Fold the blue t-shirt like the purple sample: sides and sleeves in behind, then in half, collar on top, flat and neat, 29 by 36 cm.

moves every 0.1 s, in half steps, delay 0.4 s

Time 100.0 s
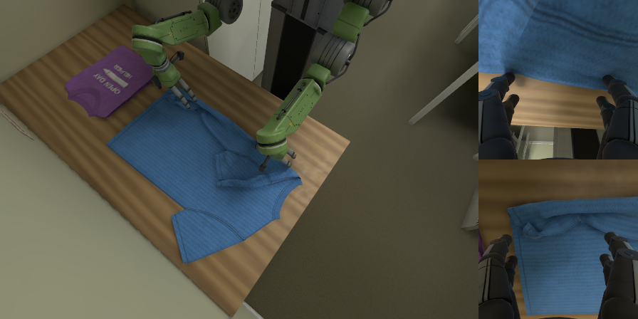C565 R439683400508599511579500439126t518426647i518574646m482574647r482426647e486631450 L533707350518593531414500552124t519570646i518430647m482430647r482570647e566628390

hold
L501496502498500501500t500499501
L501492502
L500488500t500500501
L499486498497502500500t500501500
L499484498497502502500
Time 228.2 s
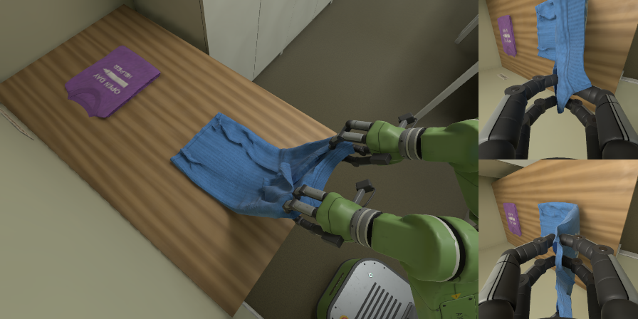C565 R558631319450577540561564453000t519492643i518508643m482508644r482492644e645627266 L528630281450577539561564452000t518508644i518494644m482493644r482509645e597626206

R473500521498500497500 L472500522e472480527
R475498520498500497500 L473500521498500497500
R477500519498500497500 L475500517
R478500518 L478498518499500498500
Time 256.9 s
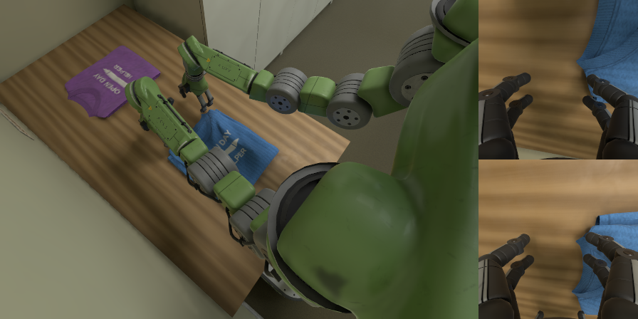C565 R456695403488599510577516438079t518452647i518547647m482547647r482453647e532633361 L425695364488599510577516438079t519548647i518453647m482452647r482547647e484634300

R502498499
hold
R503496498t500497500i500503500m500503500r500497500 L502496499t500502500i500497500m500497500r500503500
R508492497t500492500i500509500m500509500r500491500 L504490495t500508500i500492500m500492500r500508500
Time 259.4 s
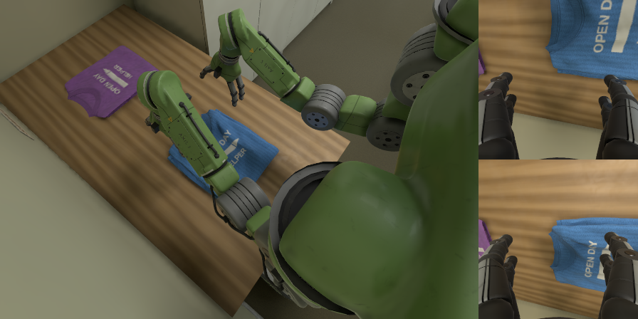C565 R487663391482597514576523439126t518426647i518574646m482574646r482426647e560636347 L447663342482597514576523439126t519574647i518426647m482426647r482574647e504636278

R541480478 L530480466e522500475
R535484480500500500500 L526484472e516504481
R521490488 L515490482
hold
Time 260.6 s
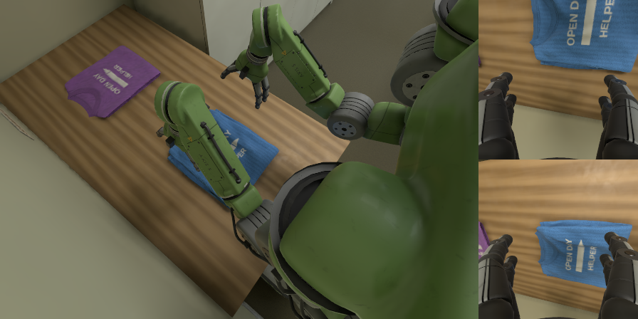C565 R503655383481597515576524439126t518426647i518574646m482574646r482426647e572633340 L459655329481597515576524439126t519574647i518426647m482426647r482574647e513634268

hold
hold
L509508499t500495500i500506500m500506500r500495500
L516520501499500498500t500489500i500511500m500511500r500489500
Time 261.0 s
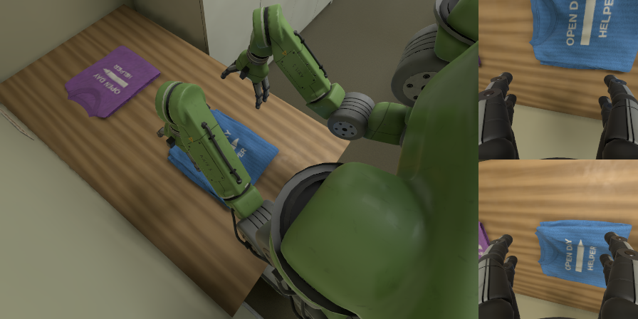C565 R503655383481597515576524439126t518426647i518574646m482574646r482426647e572633340 L459655328481597515576524439126t519574647i518426647m482426647r482574647e513634268

L522530504498500497500t500489499i500511499m500511499r500489499
L525534504497500495500t500491499i500510499m500510499r500490499
L528538502497500495500t500494499i500510499m500511499r500490499
L531540502497500495500t500494500i500512500m500512500r500488500
L534546503495500493500t500494500i500512500m500513500r500488500
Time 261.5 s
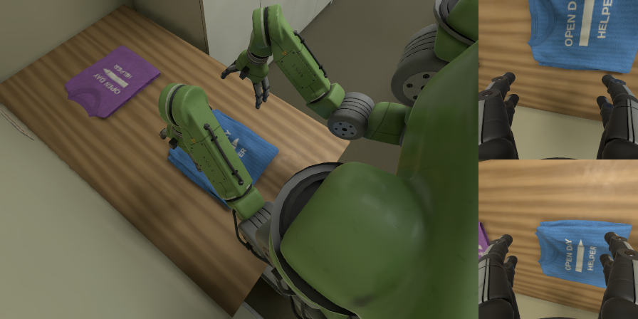C565 R503655383481597515576524439126t518426647i518574646m482574646r482426647e572633340 L461658329482597514576523439115t519566647i518434647m482434647r482566647e514636267

L535548505495500493500t500493500i500513500m500513500r500487500
L537550503495500493500t500492500i500512500m500512500r500488500
L538550505495500493500t500492500i500512500m500512500r500488500
L538552505495500493500t500491500i500512500m500512500r500488500e507518495
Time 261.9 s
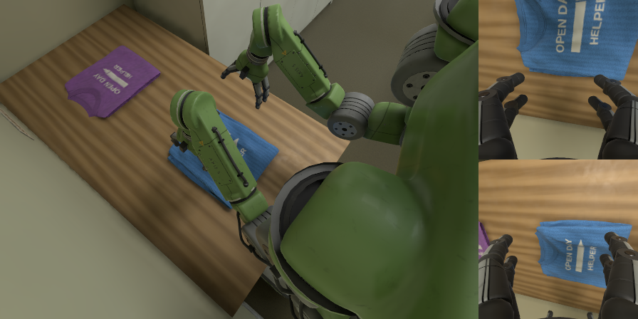C565 R503655383481597515576524439126t518426647i518574646m482574646r482426647e572633340 L467667330486598511577518438093t519557646i518447646m482448646r482553646e516638265

L537552503495500493500t500491500i500511500m500511500r500489500
L537550503495500493500t500491500i500505500m500505500r500495500
R502498499 L535548505495500493500t500489500i500504500m500504500r500496500
L535546505495500493500i500501500m500501500r500499500
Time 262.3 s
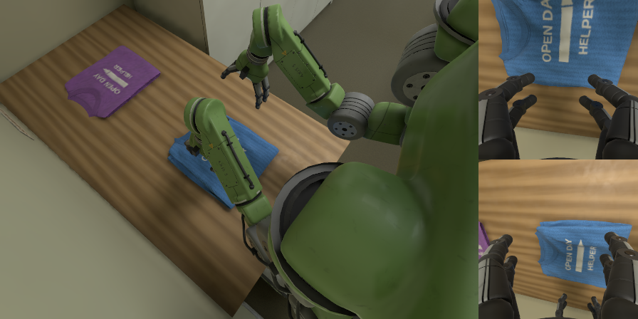C565 R503655383481597515576524439126t518426647i518574646m482574646r482426647e572634340 L475678331490599507577512438069t519547646i518462647m482462646r482538647e518642264

L532542504495500493500t500493499i500514497m500513497r500486497
L528540502497500495500t500499500i500501500m500501500r500499500
L526536502497500495500t500498500i500503500m500502500r500498500
L524532503t500498500i500495501m500495501r500505501
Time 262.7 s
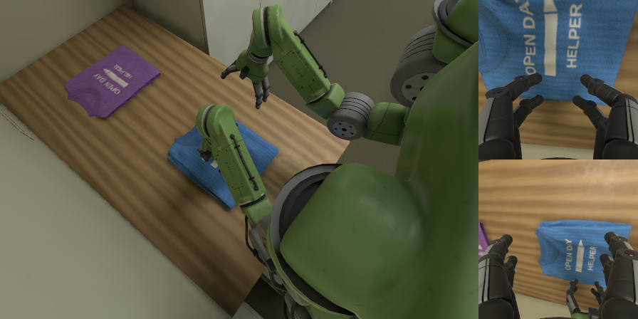C565 R503655383481597515576524439126t518426647i518574646m482574646r482426647e572634340 L481687332494600504578507438052t519537646i518469647m482469646r482531647e519644263

L518526502498500497500t500497501m500497501
L513514501
hold
hold
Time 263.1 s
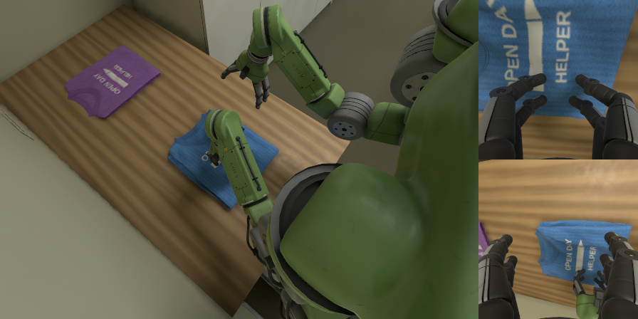C565 R503655383481597515576524439126t518426647i518574646m482574646r482426647e572634340 L488697333499600500578501437041t519531646i518474646m482474646r482526646e520646263

hold
hold
hold
L497500500
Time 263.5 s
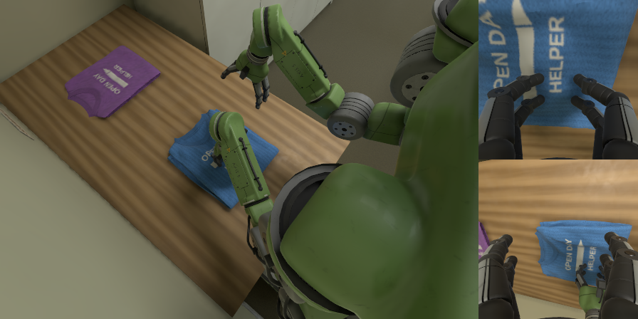C565 R503655383481597515576524439126t518426647i518574646m482574646r482426647e572634340 L490699333500600500578500437041t519529647i518472646m482471647r482528646e520647263

hold
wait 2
L502502499
L502506499
L502510499
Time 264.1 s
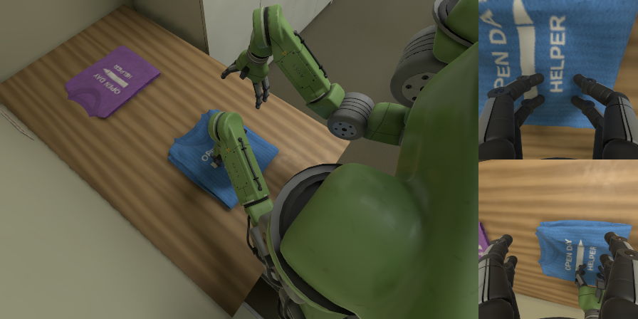C565 R503655383481597515576524439126t518426647i518574646m482574646r482426647e572634340 L490700333500600500578500438041t519529647i518472646m482471647r482528646e519647263

L502510499
L502510499
L502510499
L502510499
L500510500
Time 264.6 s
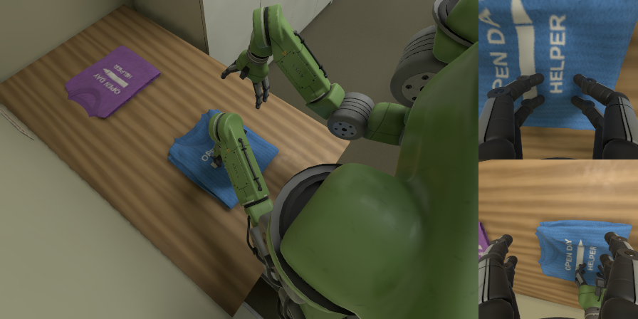C565 R503655383481597515576524439126t518426647i518574646m482574646r482426647e572634340 L490701333500600500578500438041t519529647i518472646m482471647r482528646e520648263

L500510500
L502510499
L502512499
L500512497
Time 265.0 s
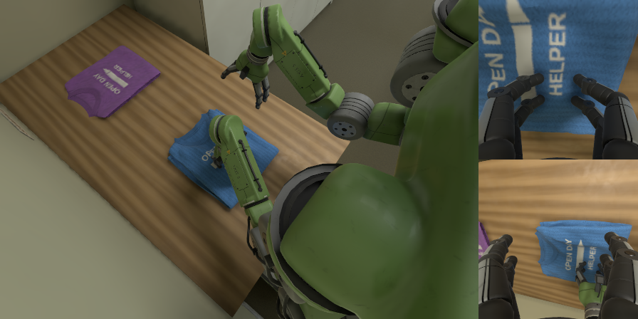C565 R503655383481597515576524439126t518426647i518574646m482574646r482426647e572634340 L490704333500600500578500437041t519529647i518472646m482471647r482528646e520648263

L500512497
L502510499
L502512499r500501501
L500514497i500499501m500499500
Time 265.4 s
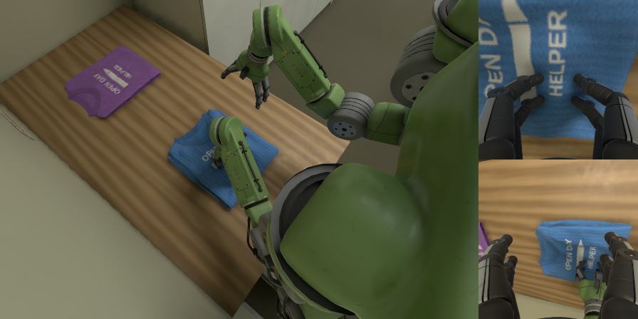C565 R503655383481597515576524439126t518426647i518574646m482574646r482426647e572634340 L490706333500600500578500437041t519529647i518472646m482471647r482528646e520649263

hold
L502498499i500498501m500498501r500501501
Lm500497501
Lr500502501
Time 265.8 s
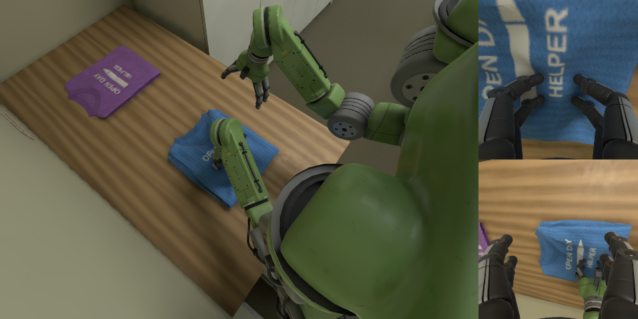C565 R503655383481597515576524439126t518426647i518574646m482574646r482426647e572634340 L490707333499600500578501438040t519529647i518472646m482472646r482528646e520650263

Li500498500
hold
Lm500497501
Lr500502500
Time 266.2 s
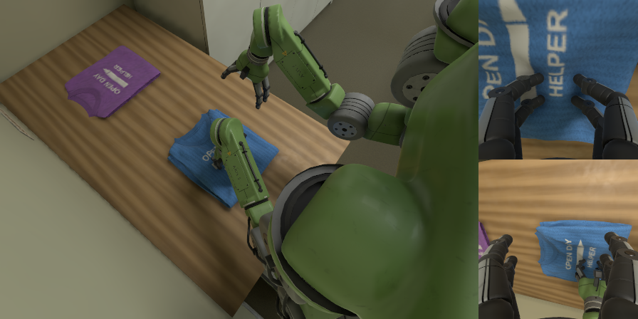C565 R503655383481597515576524439126t518426647i518574646m482574646r482426647e572634340 L490707333499600500578500437041t519529647i518471647m482472646r482528647e520649263

L502494496
L502484496502500499500
L502474499
L500468500i500501500r500501500
